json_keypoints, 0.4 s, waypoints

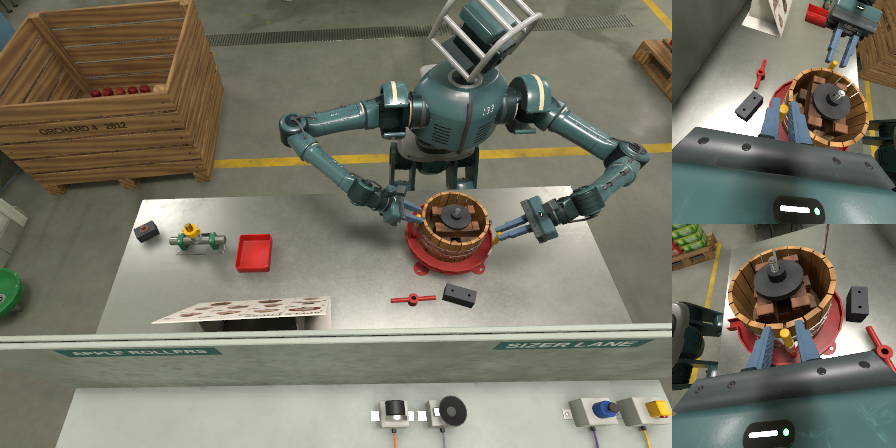R 370 -158 183, 1 83 -56, 100 0 2, 30. L 481 46 243, 6 -82 -57, -100 -8 1, 12. Base. Camera 1004 -373 1116, -55 -3 -84, 2 100 -5
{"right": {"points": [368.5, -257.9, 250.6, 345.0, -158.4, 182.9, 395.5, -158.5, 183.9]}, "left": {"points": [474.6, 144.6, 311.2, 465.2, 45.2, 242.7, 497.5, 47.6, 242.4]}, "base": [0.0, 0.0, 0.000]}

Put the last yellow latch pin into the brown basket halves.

{"right": {"points": [368.0, -262.7, 261.8, 344.6, -163.2, 194.1, 395.0, -163.4, 195.1]}, "left": {"points": [416.6, 171.6, 349.5, 405.7, 73.3, 280.9, 426.0, 73.4, 280.5]}, "base": [-0.2, -0.2, 0.000]}
